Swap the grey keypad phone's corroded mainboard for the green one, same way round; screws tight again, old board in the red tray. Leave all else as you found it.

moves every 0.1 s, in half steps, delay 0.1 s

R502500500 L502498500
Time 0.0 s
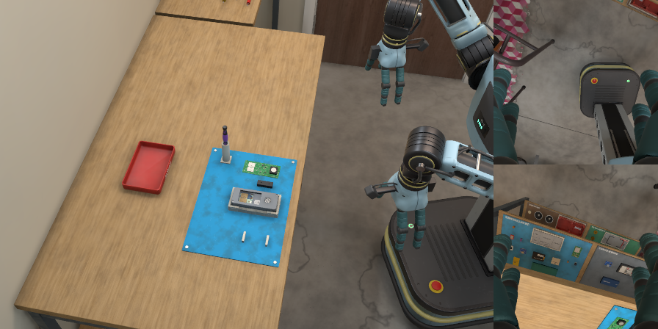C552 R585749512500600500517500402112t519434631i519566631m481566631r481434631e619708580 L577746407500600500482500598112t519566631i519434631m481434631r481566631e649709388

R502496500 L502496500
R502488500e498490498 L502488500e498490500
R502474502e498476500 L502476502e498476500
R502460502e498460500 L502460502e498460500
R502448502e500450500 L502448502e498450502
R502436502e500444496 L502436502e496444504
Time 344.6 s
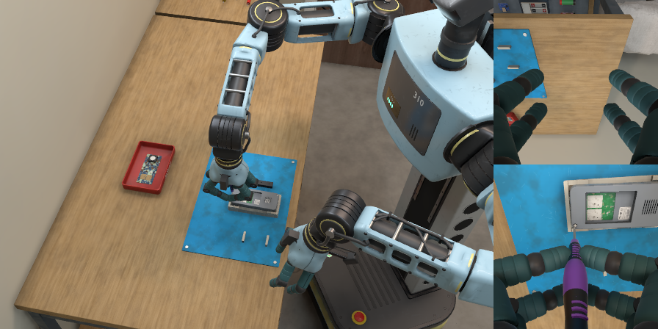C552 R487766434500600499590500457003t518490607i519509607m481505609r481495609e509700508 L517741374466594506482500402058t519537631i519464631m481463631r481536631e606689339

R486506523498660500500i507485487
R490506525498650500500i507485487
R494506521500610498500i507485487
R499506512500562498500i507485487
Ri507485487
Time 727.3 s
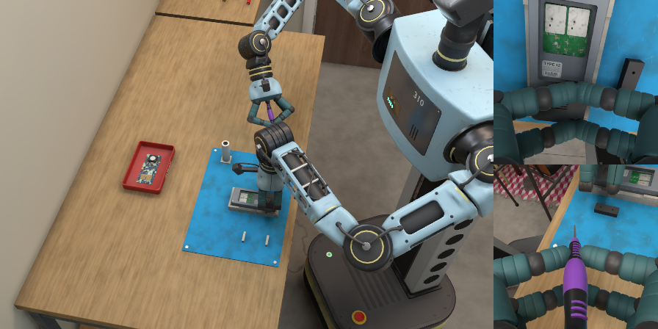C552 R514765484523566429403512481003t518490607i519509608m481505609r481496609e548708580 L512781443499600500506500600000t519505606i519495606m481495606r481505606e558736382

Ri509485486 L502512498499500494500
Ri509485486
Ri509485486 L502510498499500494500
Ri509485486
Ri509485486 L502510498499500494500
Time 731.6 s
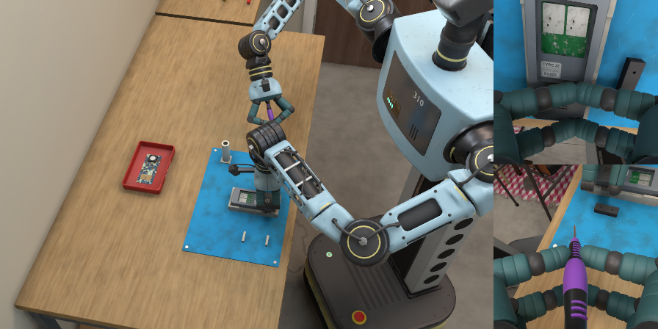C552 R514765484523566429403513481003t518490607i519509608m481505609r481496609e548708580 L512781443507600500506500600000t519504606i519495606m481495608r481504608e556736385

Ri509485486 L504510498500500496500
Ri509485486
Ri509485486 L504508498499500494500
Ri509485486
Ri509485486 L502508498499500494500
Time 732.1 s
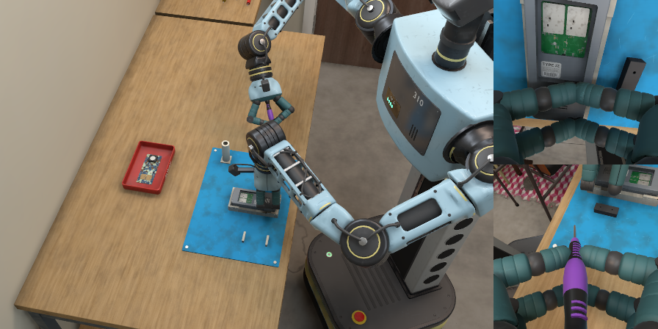C552 R514765484523566429403513481003t518490607i519509608m481505609r481496609e548708580 L512781443508600500506500600000t519504606i519495606m481495608r481504608e556736385

Ri509485486 Lr500485485
Ri509485486
Ri509485486
Ri509485486
Ri509485486
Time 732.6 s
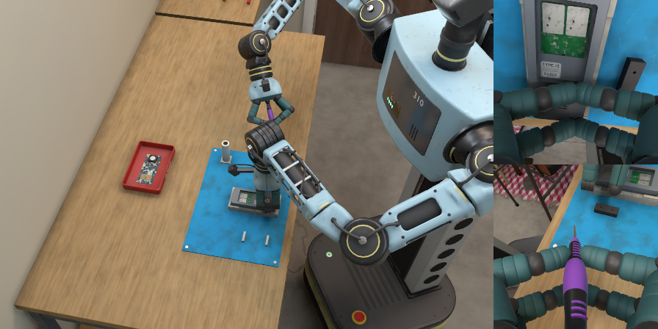C552 R514765484523566429403513481003t518490607i519509608m481505609r481496609e548708580 L512781443508600499506500600000t519504605i519495605m481495608r481504608e556736385

Ri509485486
Ri509485486
Ri509485486
Ri509485486 L504508498499500494500
Ri509485486
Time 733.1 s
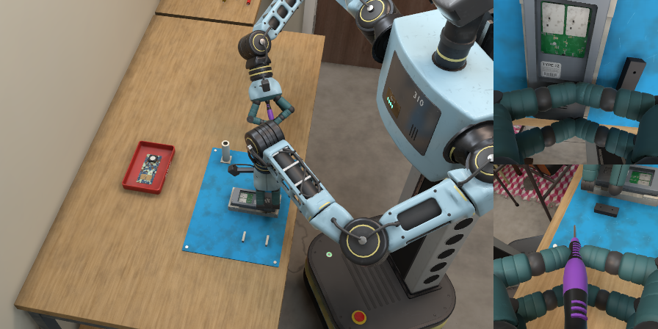C552 R514765484523566429403513481003t518490607i519509608m481505609r481496609e548708580 L512781443508600499506500600000t519504605i519495605m481495608r481504608e556736385

Ri509485486
Ri509485486 L504508498499500494500i500515489m500516485
Ri509485486
Ri509485486
Ri509485486
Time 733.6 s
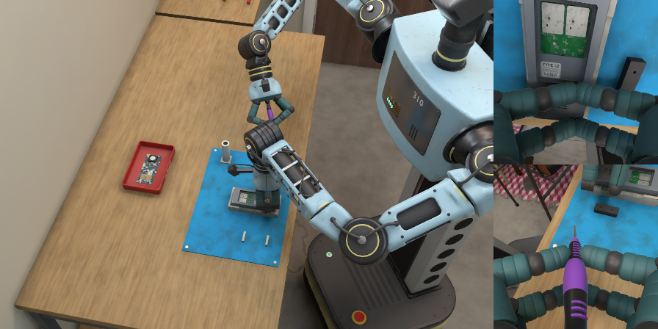C552 R514765484523566429403513481003t518490607i519509608m481505609r481496609e548708580 L512781443510600499506500600000t519504605i519495605m481495608r481505608e556736385

Ri509485486
Ri509485486
Ri509485486
Ri509485486
Ri509485486
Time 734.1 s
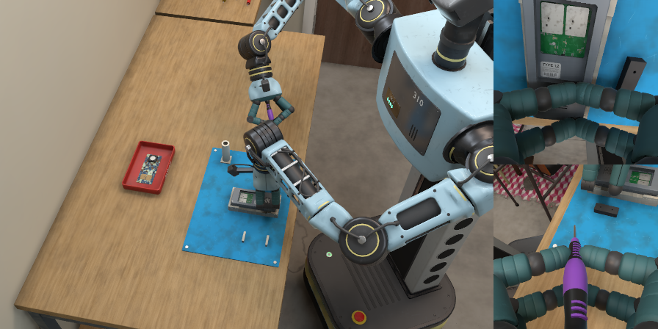C552 R514765484523566429403513481003t518490607i519509608m481505609r481496609e548708580 L512781443510600499506500600000t519504605i519495605m481495608r481505608e556736385

Ri509485486
Ri509485486
Ri509485486
Ri509485486 L502508498499500494500
Ri509485486
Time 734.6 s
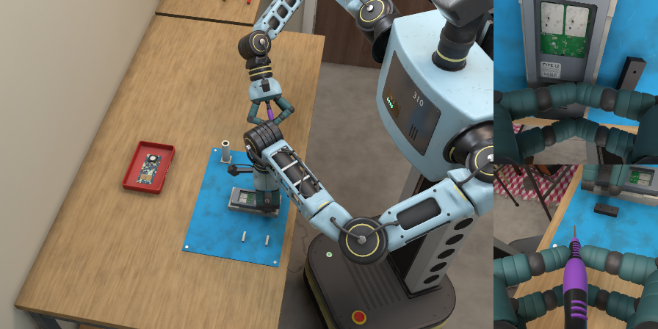C552 R514765484523566429403513481003t518490607i519509608m481505609r481496609e548708580 L512781443510600499506500600000t519504605i519495605m481495608r481505608e556736386

Ri509485486 L502508498499500492500
Ri509485486 Lr500484484
Ri509485486
Ri509485486
Ri509485486
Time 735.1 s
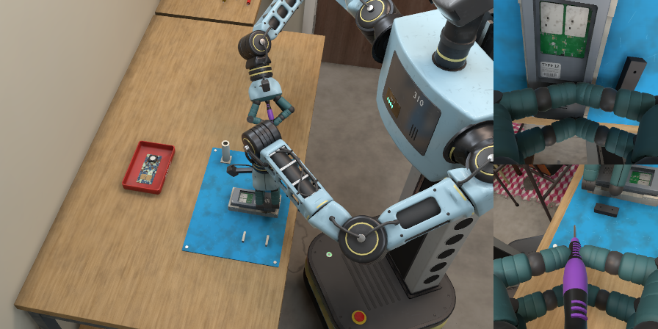C552 R514765484523566429403513481003t518490607i519509608m481505609r481496609e548708580 L512781443512599499506500600000t519504605i519495605m481495609r481505609e556735386

Ri509485486
Ri509485486
Ri509485486
Ri509485486
Ri509485486
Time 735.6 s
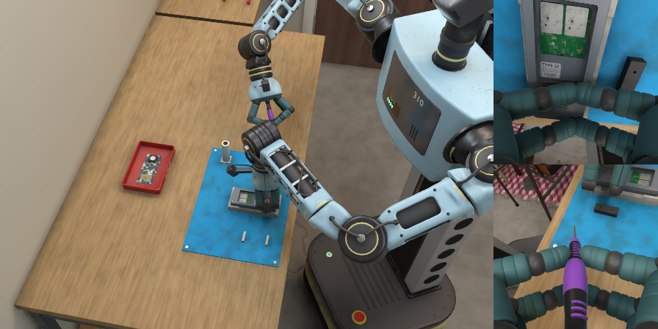C552 R514765484523566429403513481003t518490607i519509608m481505609r481496609e548708580 L512781443512599499506500600000t519504605i519495605m481495609r481505609e556735386

Ri509485486 L504508498
Ri509485486 L504508498499500494500
Ri509485486
Ri509485486
Ri509485486 L504508498499500494500
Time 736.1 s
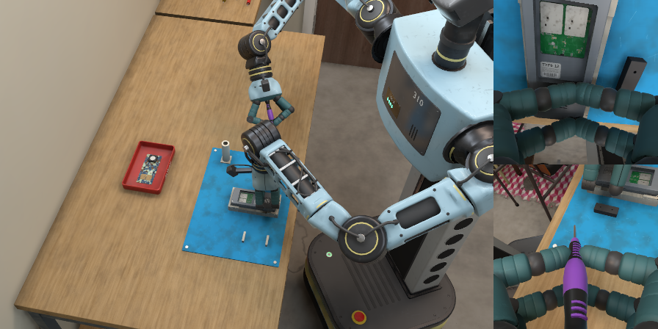C552 R514765484523566429403513481003t518490607i519509608m481505609r481496609e548708580 L512781443512599499506500600000t519504605i519495605m481495609r481505609e556735386

Ri509485486
Ri509485486
Ri509485486
Ri509485486
Ri509485486
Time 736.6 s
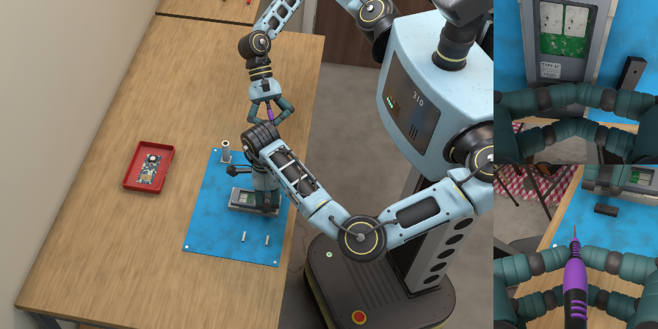C552 R514765484523566429403513481003t518490607i519509608m481505609r481496609e548708580 L512781443513599499506500600000t519504605i519495605m481495609r481505609e556735386

Ri509485486
Ri509485486
Ri509485486
Ri509485486
Ri509485486
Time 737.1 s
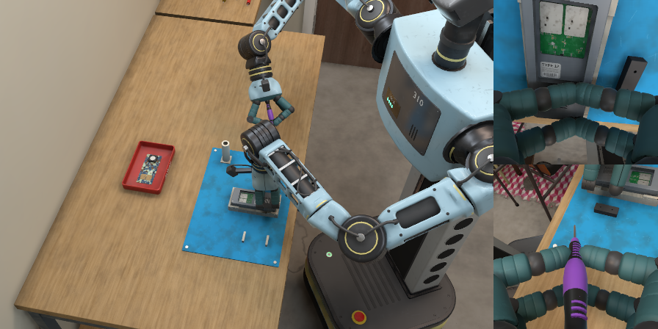C552 R514765484523566429403513481003t518490607i519509608m481505609r481496609e548708580 L512781443513599499506500600000t519504605i519495605m481495609r481505609e556735386

Ri509485486
Ri509485486
Ri509485486 L504508498499500494500
Ri509485486 L504508498499500492500
Ri509485486
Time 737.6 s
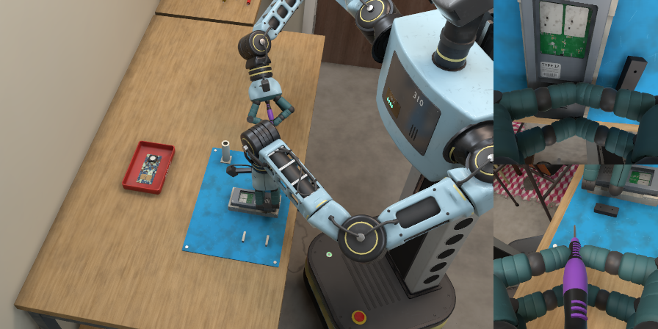C552 R514765484523566429403513481003t518490607i519509608m481505609r481496609e548708580 L512781443513599499506500600000t519504605i519495605m481495609r481505609e555735387

Ri509485486
Ri509485486
Ri509485486
Ri509485486 Lm500516483
Ri509485486
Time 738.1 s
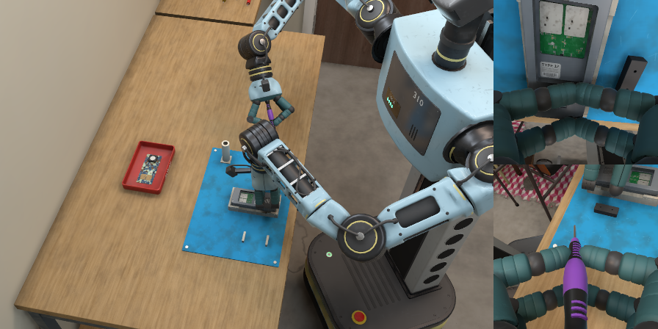C552 R514765484523566429403513481003t518490607i519509608m481505609r481496609e548708580 L512781443514599499506500600000t519504605i519495605m481495609r481505609e555735387

Ri509485486
Ri509485486
Ri509485486
Ri509485486
Ri509485486 L502508498499500494500
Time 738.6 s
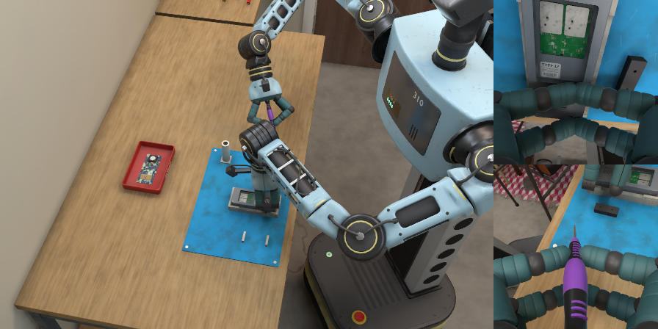C552 R514765484523566429403513481003t518490607i519509608m481505609r481496609e548708580 L512781443514599499506500600000t519504605i519495605m481495609r481505609e555735387

Ri509485486
Ri509485486 L502508498499500492500e494492505
Ri509485486 Le494490503
Ri509485486
Ri509485486
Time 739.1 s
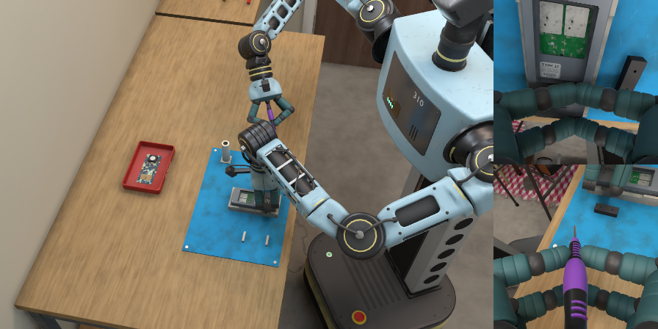C552 R514765484523566429403513481003t518490607i519509608m481505609r481496609e548708580 L512781443516599499506500600000t519504605i519495605m481494610r481504609e555734387

Ri509485486
Ri509485486
Ri509485486
Rt499510491i509485486
Ri509485486
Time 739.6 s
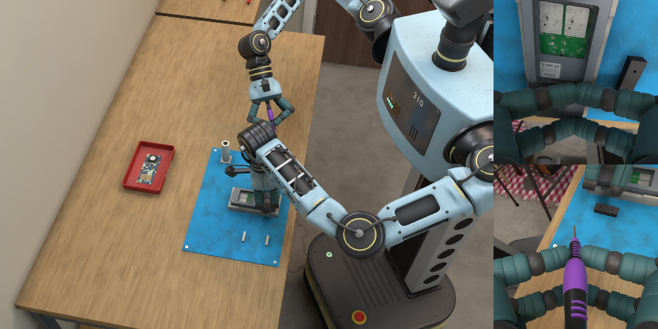C552 R514765484523566429403513481003t518490607i519509608m481505609r481496609e548708580 L512781443516599499506500600000t519504605i519495605m481494610r481504609e554734387

Ri509485486
Ri509485486
Ri509485486
Ri509485486 L504508498499500494500
Ri509485486
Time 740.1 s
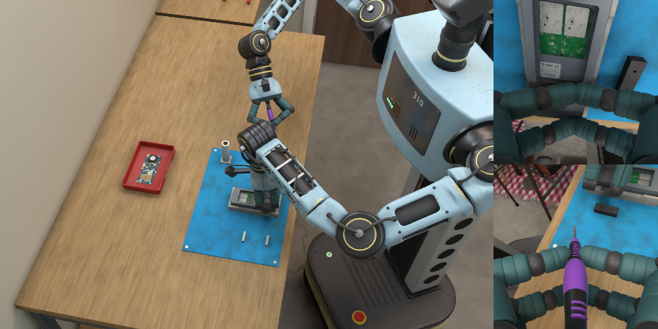C552 R514765484523566429403513481003t518490607i519509608m481505609r481496609e548708580 L512781443516599499506500600000t519504605i519495605m481494610r481504609e554734387

Ri509485486 L504508498499500492500
Ri509485486 L504508498
Ri509485486
Ri509485486
Ri509485486
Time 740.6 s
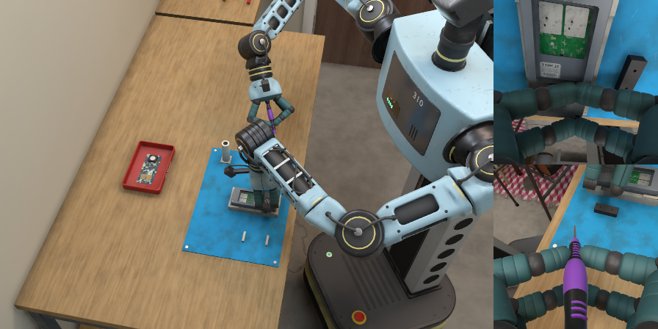C552 R514765484523566429403513481003t518490607i519509608m481505609r481496609e548708580 L512780443518598499506500600000t519504605i519495605m481495609r481504608e554733388

Ri509485486
Ri509485486
Ri509485486
Ri509485486
Ri509485486 L504508498
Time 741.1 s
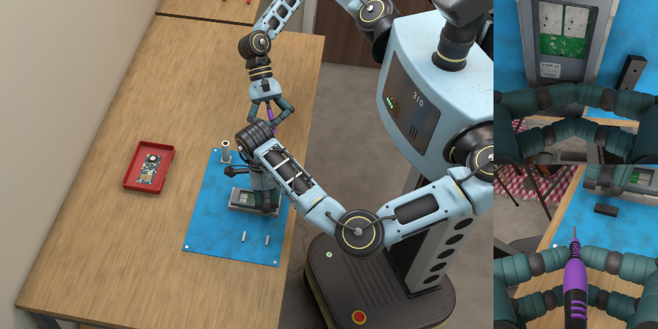C552 R514765484523566429403513481003t518490607i519509608m481505609r481496609e548708580 L512780443519598499506500600000t519504605i519495605m481495609r481504608e554733388

Ri509485486 L504504498
Ri509485486 L504500498500500500500
Ri509485486 L504496498500500504500
Ri509485486 L504496498501500508500t500492495i500514490m500514486r500486486
Ri509485486 L504494498501500514500t500497498i500507496m500507493r500493493
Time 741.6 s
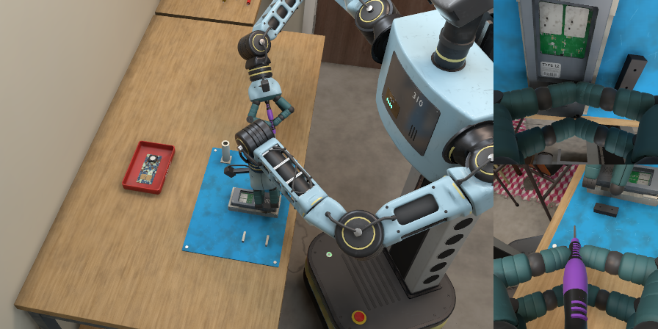C552 R514765484523566429403513481003t518490607i519509608m481505609r481496609e548708580 L512780443517598499506500600000t519505607i519495607m481495609r481504608e554733387

Ri509485486 L504494498502500520500t500503501i500498501m500499499r500502499
Ri509485486 L502494498502500524500t500505502i500495502m500496501r500506501
Ri509485486 L502494500502500522500
Ri509485486 L502496500502500518500i500497501
Ri509485486 L502498500501500512500m500498500r500501500
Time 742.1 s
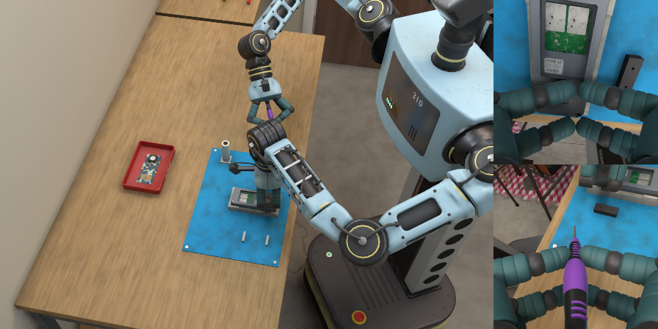C552 R514765484523566429403513481003t518490607i519509608m481505609r481496609e548708580 L512779442504600500506500600002t519510609i519491609m481491609r481509609e556734382

Ri509485486
Ri508485486
Ri508485486
Ri508485486 L502498498
Ri508485486
Ri508485486
Ri508485486
Ri508485486
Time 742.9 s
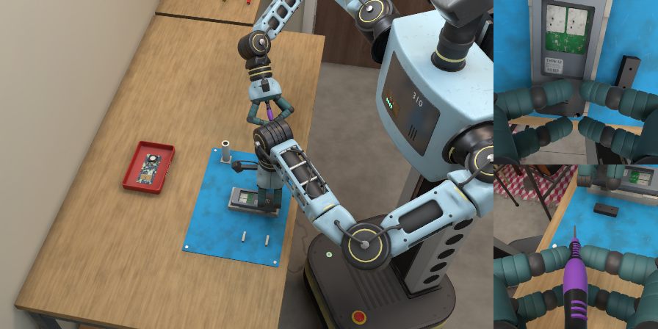C552 R514765484523566429403513481003t518490607i519509608m481505609r481496609e548708580 L512779442500600500506500600003t519510609i519490609m481490609r481510609e557734382

Ri508485486
Ri508485486
Rt500510492i508485486
Ri508485486
Ri508485486 L504502500
Ri508485486 L504504498
Ri508485486 L504506498500500502500
Ri508485486 L502506498
Ri508485486
Ri508485486 L502504500
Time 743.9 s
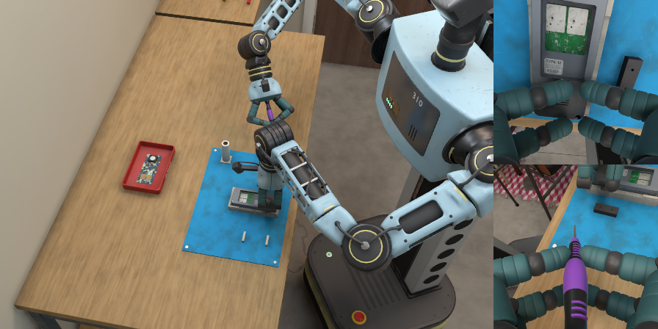C552 R514765484523566429403513481003t518490607i519509608m481505609r481496609e548708580 L512780442499600500506500600003t519510609i519490609m481490609r481510609e557735381

Ri508485486 L502504500
Ri508485486 L504504500
Ri508485486
Ri508485486
Ri508485486 L502502498
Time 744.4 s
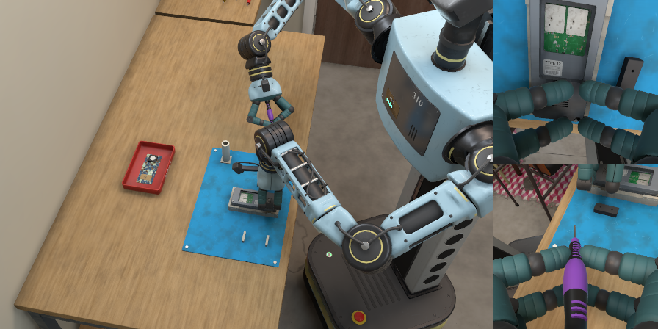C552 R514765484523566429403513481003t518490607i519509608m481505609r481496609e548708580 L512780442499600500506500600003t519510609i519490609m481490609r481510609e557735381

Ri508485486
Ri508485486 Li500499500
Ri508485486
Ri508485486
Ri508485486
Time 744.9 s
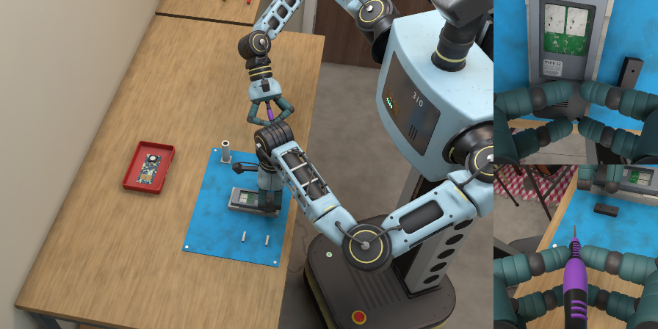C552 R514765484523566429403513481003t518490607i519509608m481505609r481496609e548708580 L512780442499600500506500600004t519510609i519490609m481490609r481510609e557735381

Ri508485486 Lm500500501r500501501
Ri508485486
Ri508485486
Ri508485486
Ri508485486
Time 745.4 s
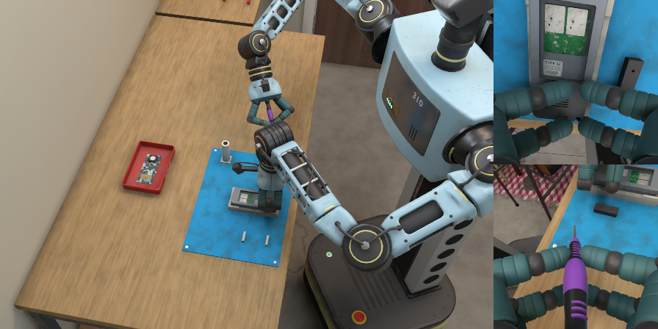C552 R514765484523566429403513481003t518490607i519509608m481505609r481496609e548708580 L512780442499600500506500600004t519510609i519490609m481490609r481510609e557735381

Ri508485486
Ri508485486
Ri508485486
Ri508485486
Ri508485486
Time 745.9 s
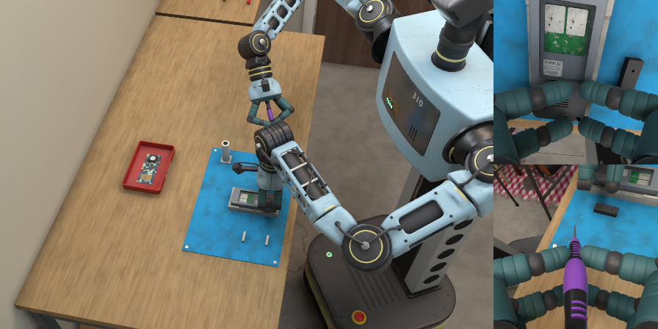C552 R514765484523566429403513481003t518490607i519509608m481505609r481496609e548708580 L512780442499600500506500600004t519510609i519490609m481490609r481510609e557735381

Ri508485486
Ri508485486
Ri508485486 Lr500501501
Ri508485486
Ri508485486
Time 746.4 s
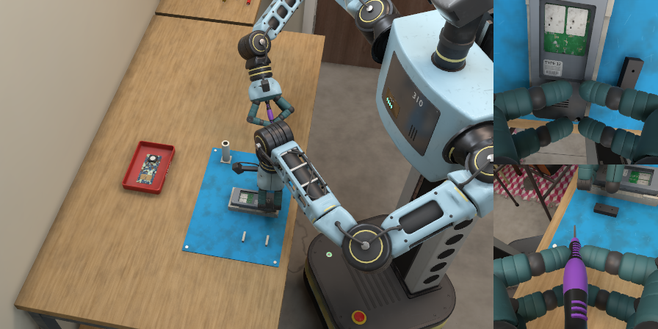C552 R514765484523566429403513481003t518490607i519509608m481505609r481496609e548708580 L512780442499600500506500600004t519510609i519490609m481490609r481510609e557735381

Ri508485486 Lt500495500i500505500m500505500r500495500
Ri508485486 L502504500
Ri508485486 Lt500495500i500505500m500505500r500499500
Ri508485486 Lt500498499i500503498m500503498r500497498
Ri508485486 L502506498t500493495i500510492m500510492r500490492
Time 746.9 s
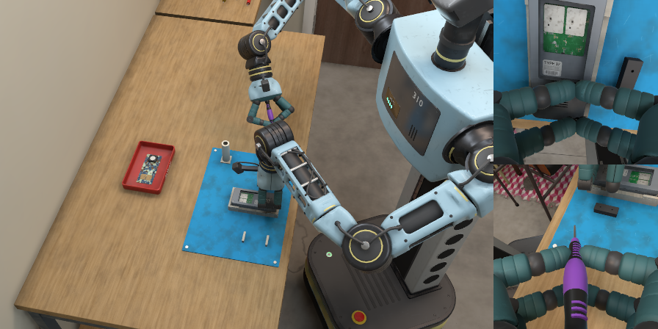C552 R514765484523566429403513481003t518490607i519509608m481505609r481496609e548708580 L512780443499600500506500600000t519506609i519493609m481494609r481507609e557735381

Ri508485486 Lt500494495i500509493m500509493r500490493
Ri508485486 Lt500497498i500506496m500505497r500495497
Ri508485486 Lt500497498i500506496r500495497
Ri508485486 Lt500496497i500507495m500506496r500494496
Ri508485486 Li500508495r500493496
Ri508485486 Lm500507495r500492495
Ri508485486 Li500507495m500506496r500493496
Ri508485485 Lt500498499i500504498m500503499r500496499
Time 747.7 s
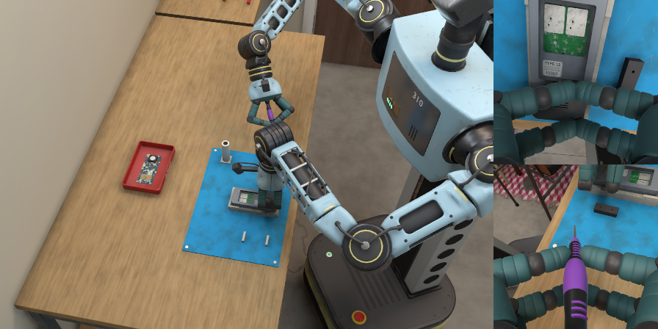C552 R514765484523566429403513481003t518490607i519509608m481505609r481496609e548708580 L512780442499600500506500600000t519505608i519494608m481495607r481506608e557735382

Ri508485485 Li500503498r500497499
Ri508485486
Ri508485486
Ri508485486 L502506498
Ri508485485 L502508498
Ri508485485 L504510498500500502500
Ri508485485 L504512498
Ri508485486 L502514498500500502500
Ri508485486 L502516498500500502500
Ri508485485 L502518498
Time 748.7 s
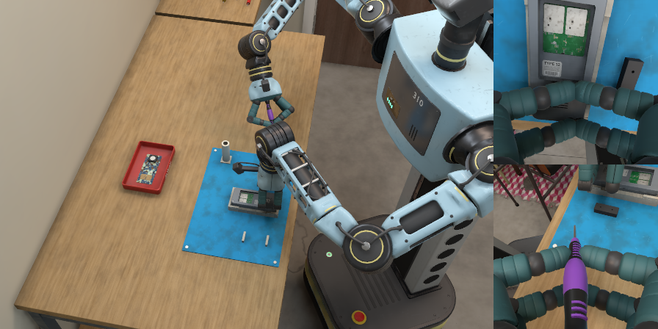C552 R514765484523566429403512481003t518490607i519509608m481505609r481496609e548708580 L512781443498600500506500600000t519505608i519493608m481495607r481506607e558735381

Ri508485485
Ri508485485
Ri508485485 L502516498500500498500
Ri508485485 L502514498500500496500
Ri508485485 L502512498499500494500
Ri508485485 L502512498499500494500
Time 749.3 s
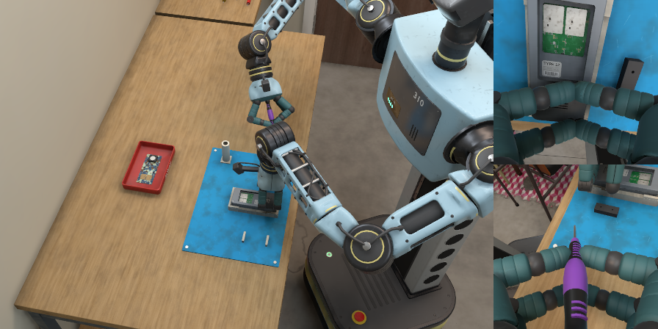C552 R514765484523566429403513481003t518490607i519509608m481505609r481496609e548708580 L512781443499600500506500600000t519505607i519493607m481495607r481505607e557735382

Ri508485485 L502510498499500494500
Ri508485485 L502510498499500492500
Ri508485485 L502508498499500492500
Ri508485485 L502508498499500492500
Ri508485485 L502508498499500492500
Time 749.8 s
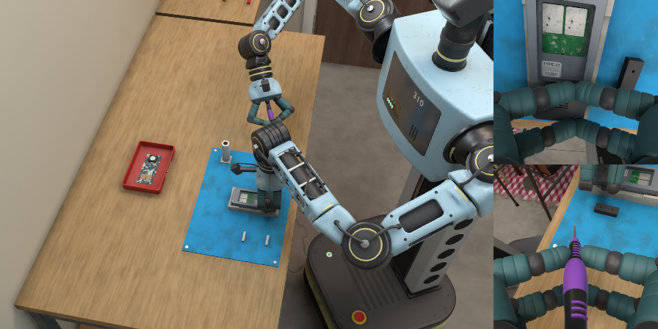C552 R514765484523566429403513481003t518490607i519509608m481505609r481496609e548708580 L512781443503600500506500600000t519505607i519494607m481495608r481506608e557735383

Ri508485485
Ri508485485 L502508498499498494500
Ri508485485 L504508498499500494500i500504499
Ri508485485 L504508498499500494500i500505499r500496498
Ri508485485 L504508498499500494500i500505498m500505496r500495496
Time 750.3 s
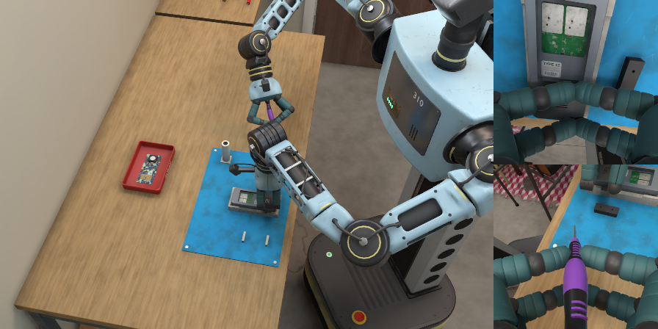C552 R514765484523566429403513481003t518490607i519509608m481505609r481496609e548708580 L512780443506600500506500600000t519505607i519494607m481495609r481506609e556735384

Ri508485485 Lt500497499i500506498
Ri508485485 Lm500506495r500494495
Ri508485485 Li500507497m500507495r500493495
Ri508485485 Lt500496498
Ri508485485 Li500508496m500508494r500492494
Ri508485485 Lt500495498
Ri508485485 Li500509495m500509493r500491493
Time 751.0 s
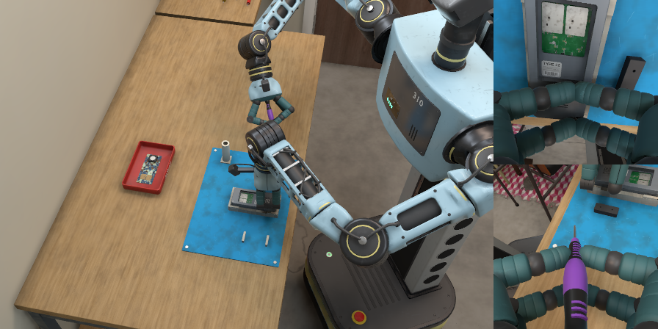C552 R514765484523566429403513481003t518490607i519509608m481505609r481496609e548708580 L512780442508600500506500600000t519504607i519494607m481495608r481505608e556735384

Ri508485485 Lt500495497
Ri508485485 Lt500494497i500510494m500510492r500490492
Ri508485485 L502508498500498498500
Ri508485485 L502508498500496498500t500494496i500511493m500511491r500489491
Ri508485485 L502508498500494498500
Ri508485485 L502508498500492498500t500493496i500512492m500512490r500488490
Ri508485485 L502508496500492498500m500512489r500488489
Ri508485485 L502508496500492498500t500492495i500512491m500513489r500487489
